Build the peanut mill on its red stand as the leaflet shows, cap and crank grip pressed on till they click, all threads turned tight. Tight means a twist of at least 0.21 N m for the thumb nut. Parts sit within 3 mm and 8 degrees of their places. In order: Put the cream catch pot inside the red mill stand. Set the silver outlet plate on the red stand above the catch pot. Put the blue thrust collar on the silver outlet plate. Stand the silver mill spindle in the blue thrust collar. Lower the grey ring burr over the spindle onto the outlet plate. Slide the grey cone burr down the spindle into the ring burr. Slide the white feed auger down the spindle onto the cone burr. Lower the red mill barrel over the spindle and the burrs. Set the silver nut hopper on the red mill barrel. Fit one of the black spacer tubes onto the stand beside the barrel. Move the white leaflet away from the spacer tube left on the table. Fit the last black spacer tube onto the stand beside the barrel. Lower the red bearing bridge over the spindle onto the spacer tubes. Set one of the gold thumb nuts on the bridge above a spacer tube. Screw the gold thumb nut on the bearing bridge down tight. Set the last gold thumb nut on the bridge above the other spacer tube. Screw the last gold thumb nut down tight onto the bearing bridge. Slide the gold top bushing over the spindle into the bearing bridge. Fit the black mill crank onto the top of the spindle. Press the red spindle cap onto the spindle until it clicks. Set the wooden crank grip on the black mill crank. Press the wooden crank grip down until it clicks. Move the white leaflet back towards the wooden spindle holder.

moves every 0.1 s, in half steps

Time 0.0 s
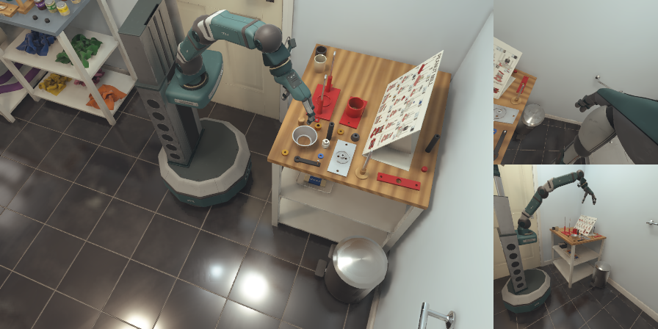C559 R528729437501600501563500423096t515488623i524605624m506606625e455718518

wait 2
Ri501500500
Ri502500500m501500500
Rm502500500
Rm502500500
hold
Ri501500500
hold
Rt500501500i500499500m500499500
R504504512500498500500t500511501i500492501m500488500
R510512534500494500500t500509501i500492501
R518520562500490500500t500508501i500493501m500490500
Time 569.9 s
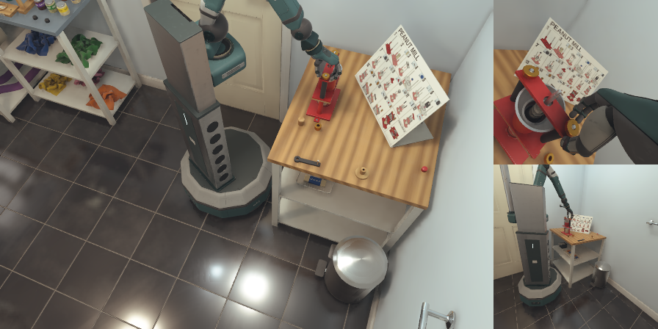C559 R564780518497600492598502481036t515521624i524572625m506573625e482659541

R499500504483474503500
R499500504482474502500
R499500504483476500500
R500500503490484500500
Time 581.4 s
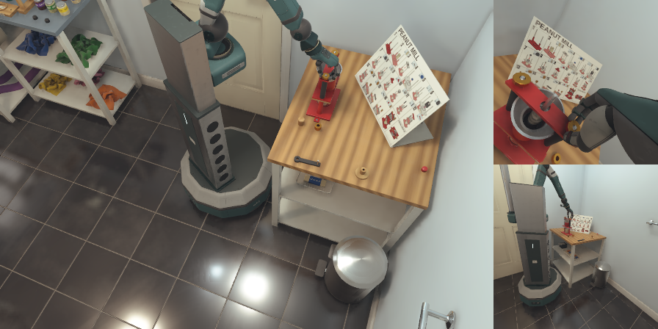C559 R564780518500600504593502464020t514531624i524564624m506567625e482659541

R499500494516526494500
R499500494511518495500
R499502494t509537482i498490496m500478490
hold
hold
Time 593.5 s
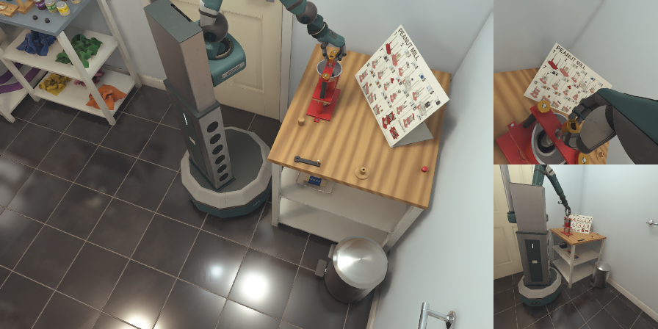C559 R571772533500600500599500483022t515528624i523566625m507565625e479658545

R497534500
R497528500
R499522502
R500514500
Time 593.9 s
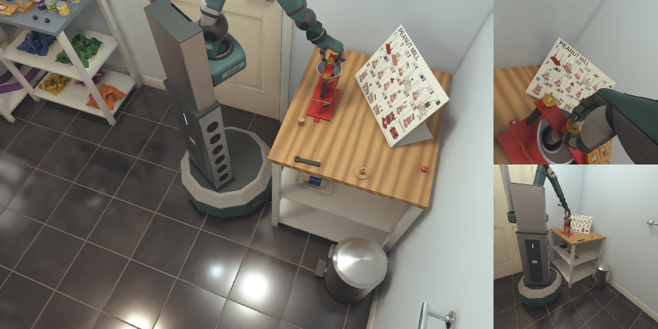C559 R570778533500600500599500483022t515528624i523566625m507565625e484660544

hold
hold
hold
Rt500508498i500496499
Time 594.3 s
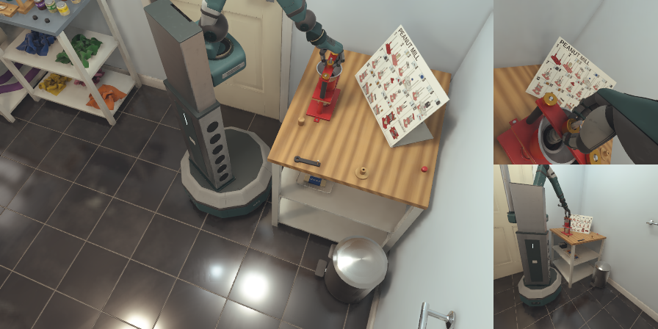C559 R570779533500600500599500483022t515528624i523566625m507565625e484660544

Rt500504499i500498499m500498499
Rt500499500i500501500m500501500
Rt500498500i500503500m500502500
Rt500496500i500505500m500504500
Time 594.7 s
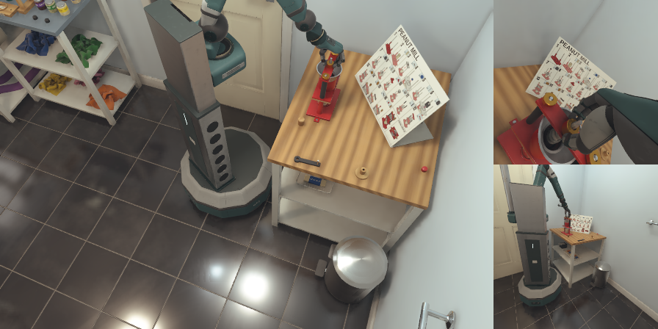C559 R570779533500600500599500483025t515526624i524567625m507566625e484660544

Rt500492500i500508500m500509500
Rt500493500i500506500
hold
hold
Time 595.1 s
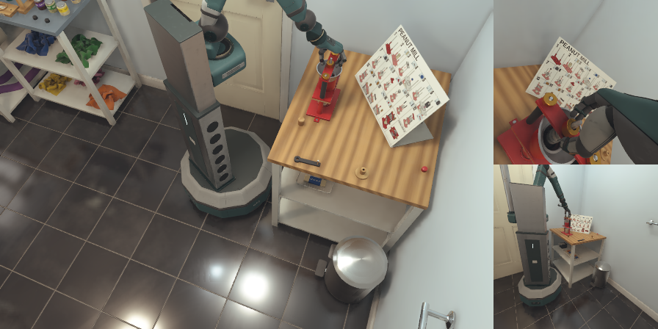C559 R570779533500600500599500483040t515519624i524574625m507575625e484660544

R500490500
R500474500
R500464500
R500462500
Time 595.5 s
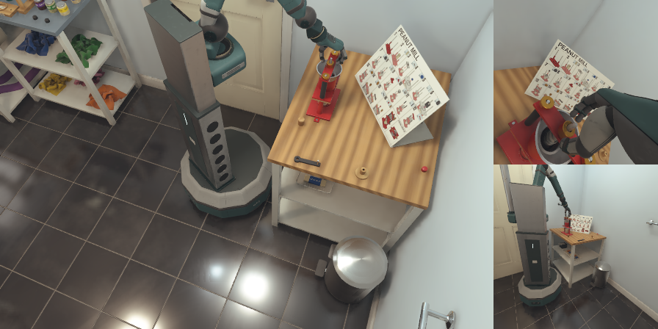C559 R570775533500600500599500483041t515519624i524574625m507575625e481659545

R500472500
R500486500
hold
hold
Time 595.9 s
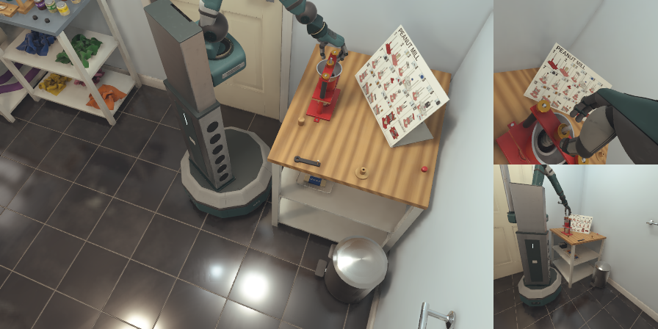C559 R570771533500600500599500483041t515519624i524574625m507575625e478658545

Ri500500501
Rt500499501i500503501m500499500
Rt500492502i498511502m499489494
Rt500481502i495521501m498473476
Rt500474499i495522499m499471463
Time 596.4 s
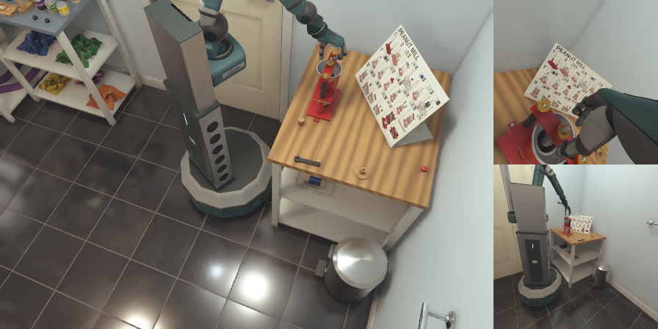C559 R570771533500600500599500483052t515505626i521591627m506555610e478658545

Rt500478497i496519497m499482461
Ri498512497m500494477
Ri496506498m501499489
Rm501499494
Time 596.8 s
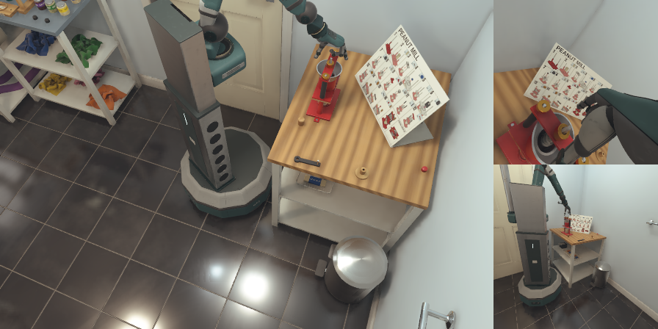C559 R570771533500600500599500483071t515489623i517606624m506543578e478658545

Rm501500495
B498500504
B494500513
B488500528
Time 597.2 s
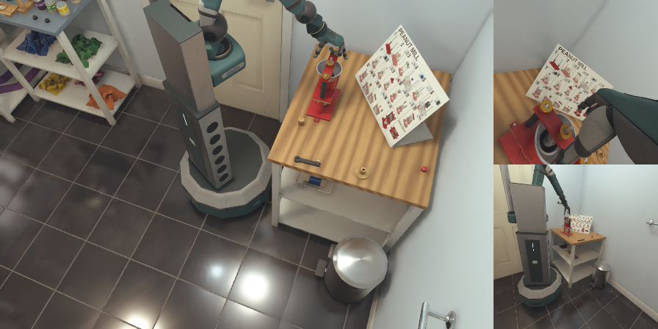C559 R570771535500600500599500485072t515488623i515606624m506544574e477658545

R497498500 B483499542
B477499554
R499500502 B473498563
B470498571
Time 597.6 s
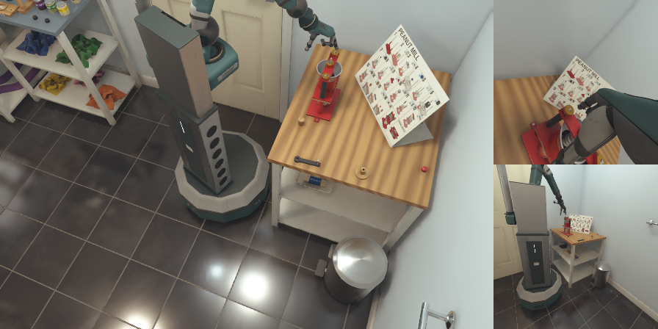C559 R563771546500600500600500499072t515488623i515606624m506544574e470658544

B467498577
R500500503500500500500 B466498579
B466497580
R500500500 B468497577
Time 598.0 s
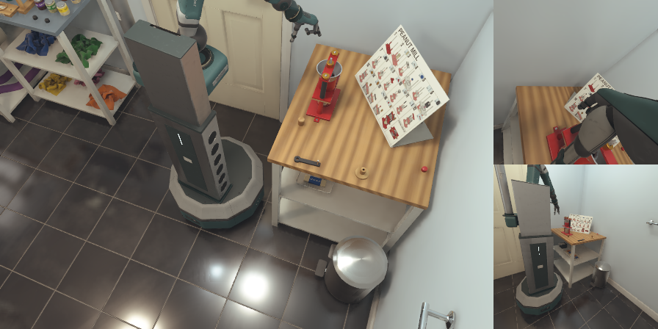C559 R546771565500600500597500524072t515488623i515606624m506544574e458658540

B470498568
B473498559
B478499551
B483499540
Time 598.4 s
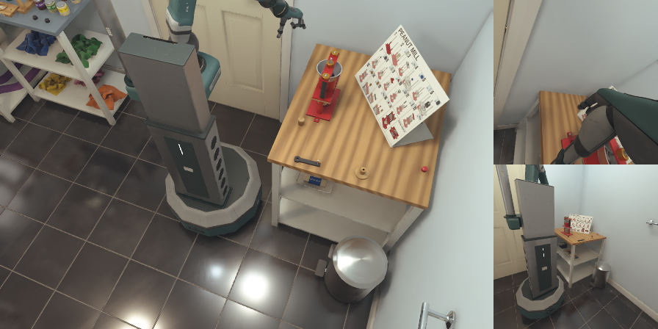C559 R533771574500600500592500540072t515488623i515606624m506544574e450658534

R502500501 B489499526
B494500512
R503500500 B497500505
B493500507
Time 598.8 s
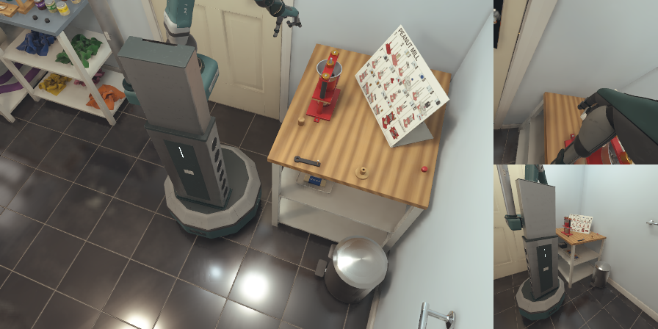C559 R530771575500600500590500543072t515488623i515606624m506544574e448658532

B487499513
R498498496 B480499518
B474499523
B468499528
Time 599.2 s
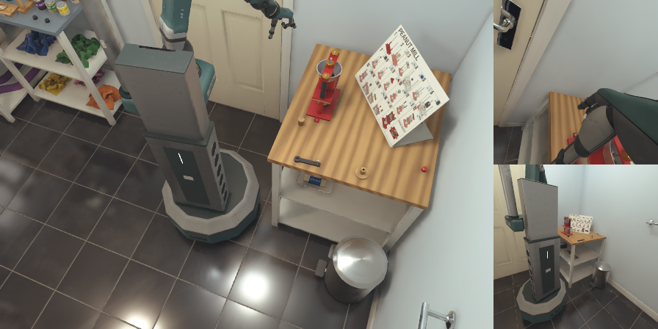C559 R524771573500600500588500548072t515488623i515606624m506544574e445658526

B463499533
R498500499 B458498538
B453498544
B448497548
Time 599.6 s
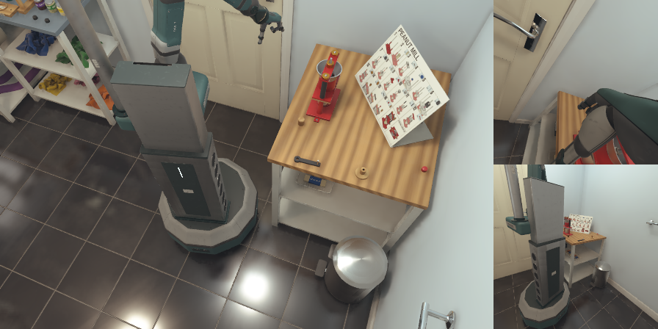C559 R511771567500600500581500558072t515488623i515606624m506544574e439658512

R500498500 B443497552
B438497556
B435496559
R500500500 B432496563
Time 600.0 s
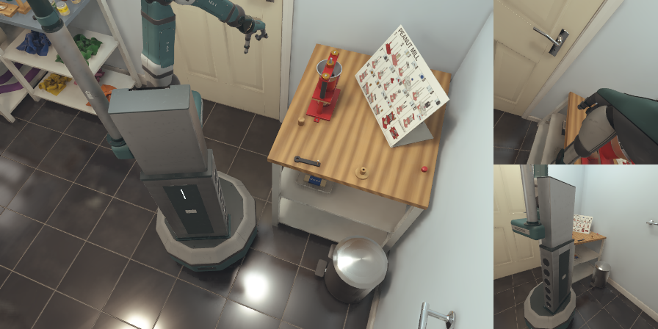C559 R495771556500600500570500571072t515488623i515606624m506544574e433658490

B429496565
B427495567
B425495571
B424495571
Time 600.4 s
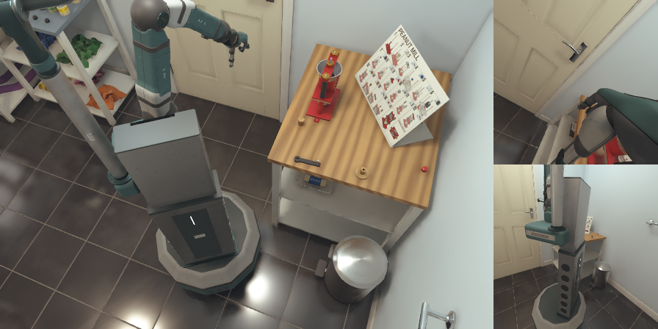C559 R478771539500600500555500583072t515488623i515606624m506544574e430658463

B422495571
R500500500 B422494573
B422494572
B422494571
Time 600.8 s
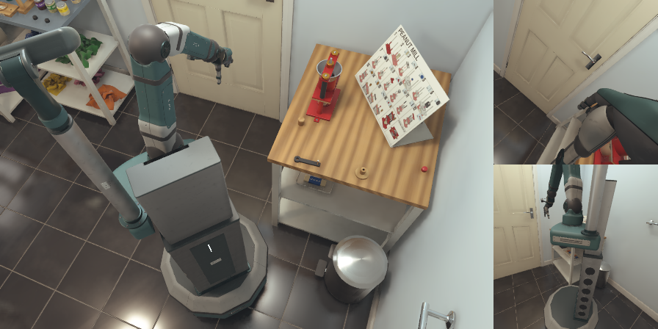C559 R464771518500600500536500593072t515488623i515606624m506544574e433658434

B423495570
B425495568
B427495567
B429495566
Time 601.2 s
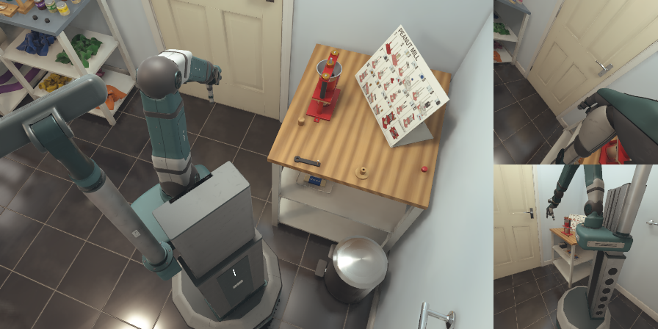C559 R456771495500600500517500599072t515488623i515606624m506544574e442658406

B432495562
B435496558
B438496554
B443497550
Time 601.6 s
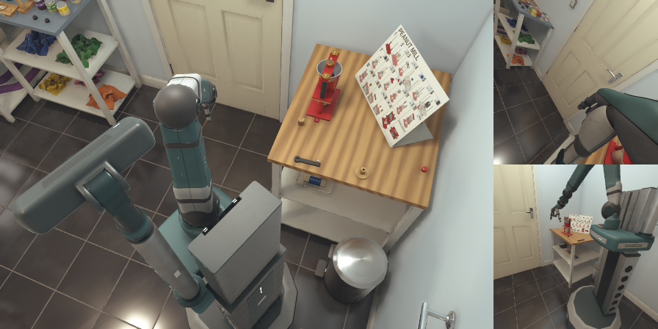C559 R452771475500600500500500600072t515488623i515606624m506544574e455658384

B447497546
B452498541
B457498537
R502500501 B463498532
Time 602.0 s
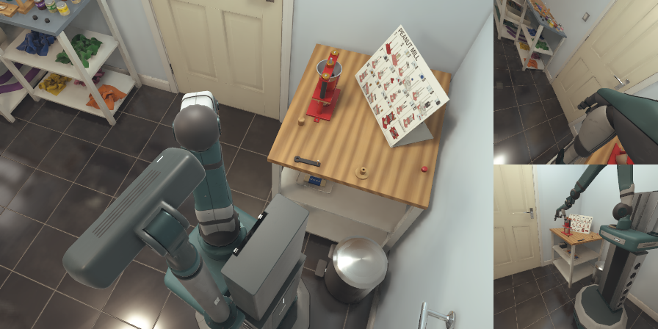C559 R452771460500600500487500599072t515488623i515606624m506544574e466658370

B468499526
B474499519
B480499514
R500502500 B486500511
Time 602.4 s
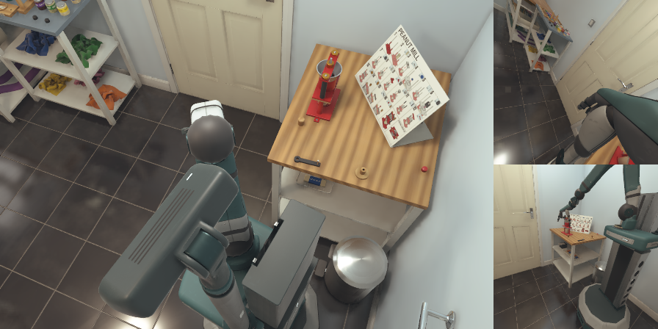C559 R453771452500600500481500598072t515488623i515606624m506544574e474658362

B492500506
B497500501
R499500502 B499500492
B500500479
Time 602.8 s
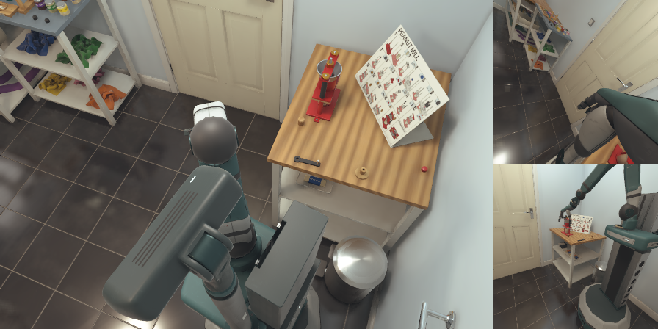C559 R456771452500600500482500598072t515488623i515606624m506544574e476658361

R502500501 B500500465
R502500501 B501500452
R502500501 B500500441
B500500432
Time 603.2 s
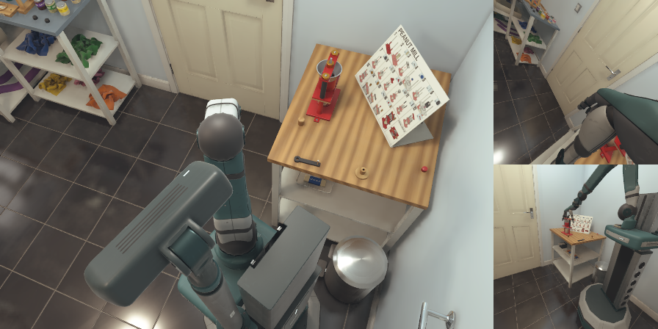C559 R474771456500600500497500600072t515488623i515606624m506544574e479658363

B500500425
B500500420
R502500501500502500500 B499500420
B499500422
